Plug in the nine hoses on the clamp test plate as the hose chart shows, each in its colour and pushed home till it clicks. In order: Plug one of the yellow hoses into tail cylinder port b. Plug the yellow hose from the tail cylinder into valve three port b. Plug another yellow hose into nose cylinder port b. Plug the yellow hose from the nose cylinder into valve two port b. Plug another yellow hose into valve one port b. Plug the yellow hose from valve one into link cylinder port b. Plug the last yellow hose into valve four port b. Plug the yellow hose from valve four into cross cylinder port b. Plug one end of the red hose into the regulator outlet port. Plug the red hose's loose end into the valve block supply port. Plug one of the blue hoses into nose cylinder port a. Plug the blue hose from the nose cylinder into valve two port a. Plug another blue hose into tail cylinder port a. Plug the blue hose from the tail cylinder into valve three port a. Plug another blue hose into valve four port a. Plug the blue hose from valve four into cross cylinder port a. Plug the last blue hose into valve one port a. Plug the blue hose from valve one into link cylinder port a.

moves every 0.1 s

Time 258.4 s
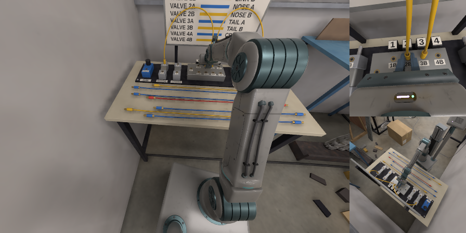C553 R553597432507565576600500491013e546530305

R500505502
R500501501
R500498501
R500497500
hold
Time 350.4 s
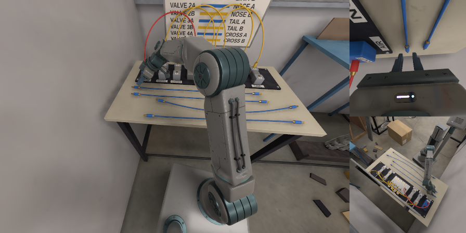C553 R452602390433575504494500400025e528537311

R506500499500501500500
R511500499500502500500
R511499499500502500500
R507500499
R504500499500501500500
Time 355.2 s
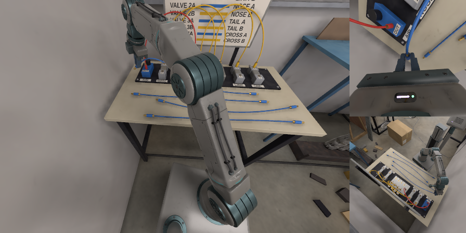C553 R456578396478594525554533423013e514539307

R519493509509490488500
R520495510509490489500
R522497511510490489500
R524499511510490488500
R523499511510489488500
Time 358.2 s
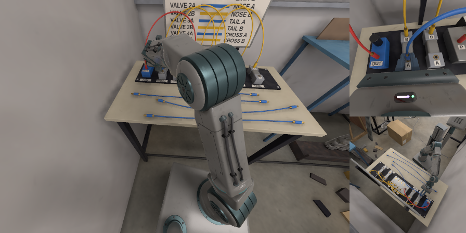C553 R484592416507567574600500491013e517531296

R501505500
hold
hold
R501508501
R501513501
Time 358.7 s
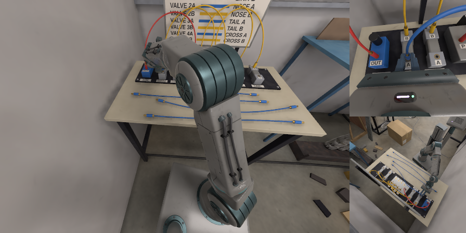C553 R484594416506566575600500491013e517531296

R500516501
R501516501
R501519501
R501519502
R501517501
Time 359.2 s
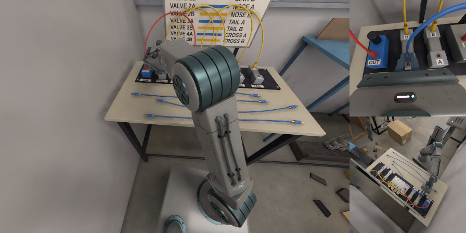C553 R484596416506565576600501492013e515531296

hold
hold
hold
R500511501
R500505501
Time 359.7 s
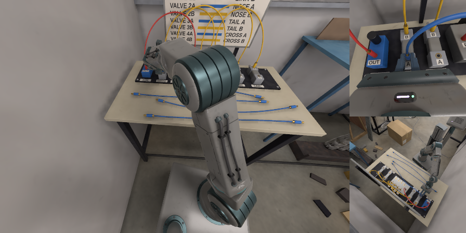C553 R484596416507565576600500491013e515531296

R500501500
R500497500
hold
R500497499
hold
hold
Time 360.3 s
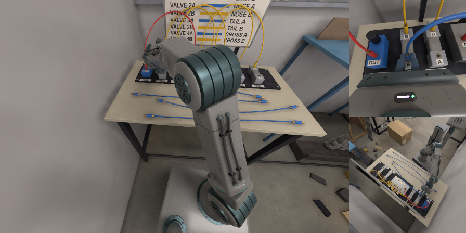C553 R484596416507567574600500491013e516531296

R500497499500500500515
hold
R501498499
R501502500
R500497496
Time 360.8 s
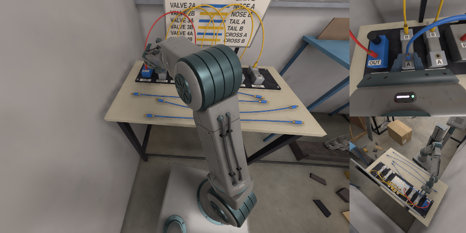C553 R484595416507567574600500491028e516531296

R499488487
R500479480499499499500
R503473477496497497500
R506466476492495495500
R508459474489492494500
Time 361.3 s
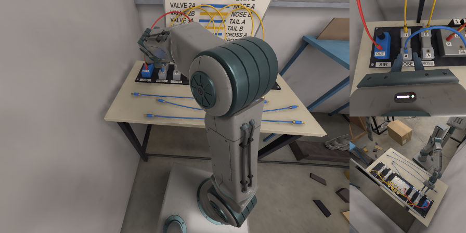C553 R486581404507572569600494497028e523526289

R512458474487491492500
R516461475486490491500
R522469478485490491500
R531478481485490492500
R539488485486490492500
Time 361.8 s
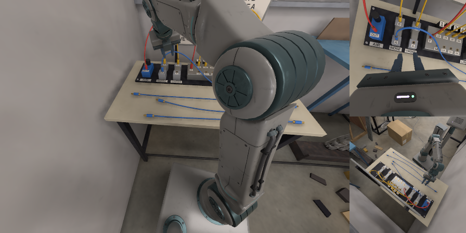C553 R498564392508586550596481518028e531522285

R547498488486490491500
R552504490486490491500
R554507492486491491500
R554509492486491491497
R554510492486491491500
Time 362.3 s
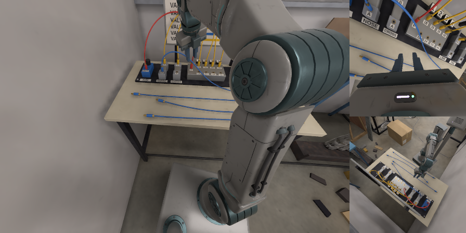C553 R526567387516594529587473541025e537522285

R555509492486491492500
R556508493487490492500
R556508493487490491500
R555508492487491491500
R555509492486491491500
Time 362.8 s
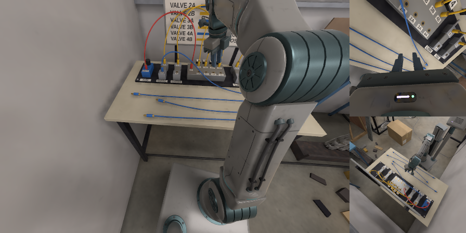C553 R556571382527596508573474563025e543523290

R555509492486491491500
R555508493487490491500
R555509493487490491500
R553512492487491491500
R549517492486491491500
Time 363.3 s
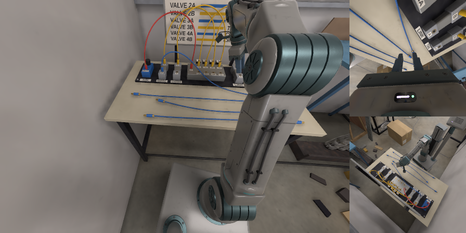C553 R582576379541591492558480579025e548526296

R545522492486490491500
R540529492487490491500
R534535492487491491500
R529540492488491491500
R522537494490492493500
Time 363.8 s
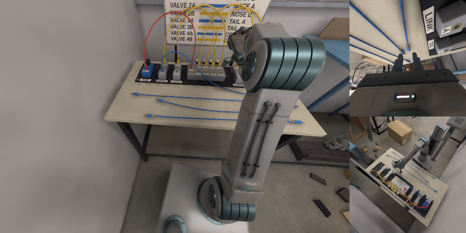C553 R603593374557579479541494591025e551529302

R514526495493494495500
R508516497496497497500
R504508498498499498500
hold
R500501500
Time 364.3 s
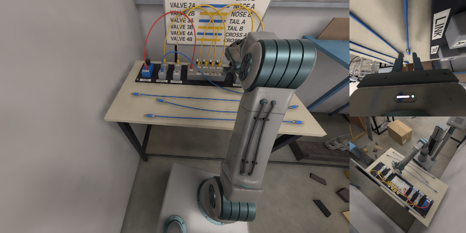C553 R607601372563574477536499593025e551531305

hold
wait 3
R508501497499499500500
R517503495499498500500
R525505492500497500500
R527506491501497500500
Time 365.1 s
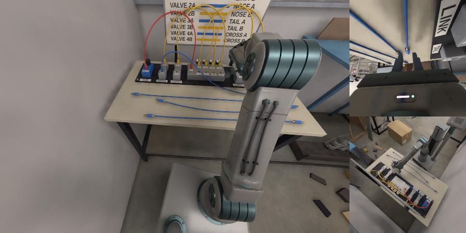C553 R614603370563574478533500594025e553530304

R520510493
R510515497500499500495
R502517500
R501515500
R500509500
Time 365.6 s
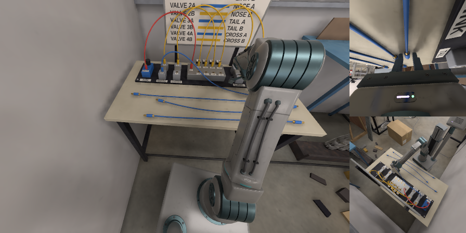C553 R619609369564574479531500595025e555531305

hold
hold
R500503500500500501497
hold
hold
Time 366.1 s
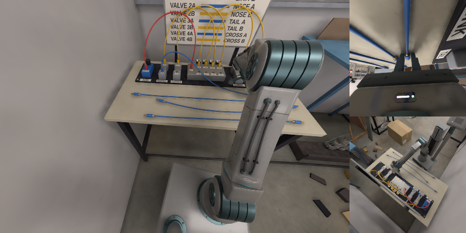C553 R619610369564574479531500595018e555531306

R500503500500500500482
hold
hold
hold
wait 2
R498491501501501501500
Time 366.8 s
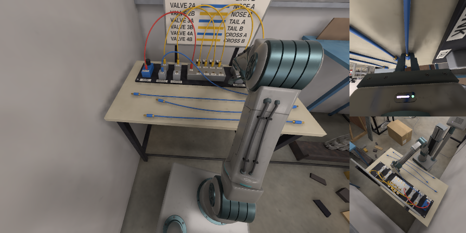C553 R619610368564574479531500595013e555531305

R496478501503502502500
R490463500506504504500
R484455501509506507500
R482450502511508508500
R482450502512509507500
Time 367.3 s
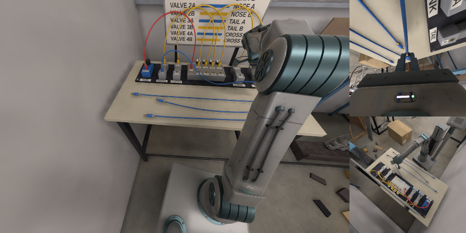C553 R613591369555582484540491591013e554526297

R481450502512509507500
R480450502511508508500
R481450502511508508500
R481450502512508508500
R481450502512508507500
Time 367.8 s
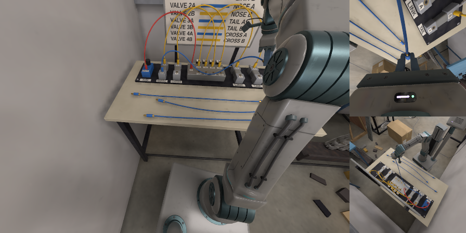C553 R602561370540591497557477579013e553523290

R481451503512508507500
R477453505513508508500
R474455507513509508500
R470461511513509508500
R466468515513508509500
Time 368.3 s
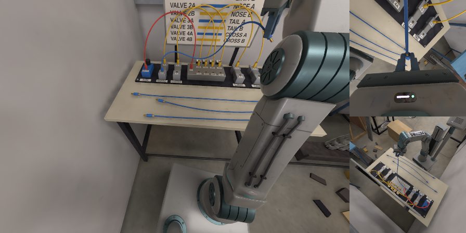C553 R587537375528595515573469561013e553524291

R462475519513509509500
R459482522513509509500
R455491525513509509500
R455498527512509509500
R457506529512509510500
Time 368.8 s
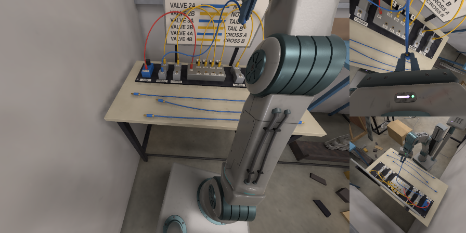C553 R565531388517593533587470540013e549526296

R461515529512509510500
R467523526513510510500
R475531525513510509500
R485540523513509509500
R493547520512509509500
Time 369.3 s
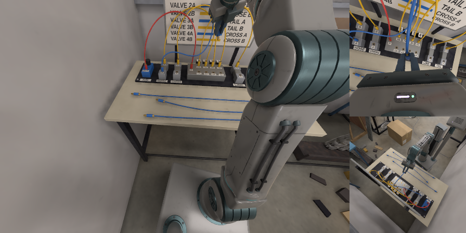C553 R551547402508585551596480518013e545522288

R499550517512509508500
R501551516512509508500
R502552515511508508500
R502552514511508507500
R503550512511508506500
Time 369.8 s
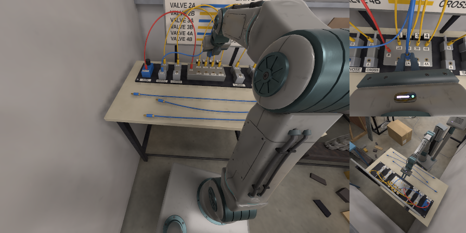C553 R550575410506574567600493499013e545521284

R503546509510507506500
R503535505507505505500
R501522502505503503500
R500510500503502501500
R501505500
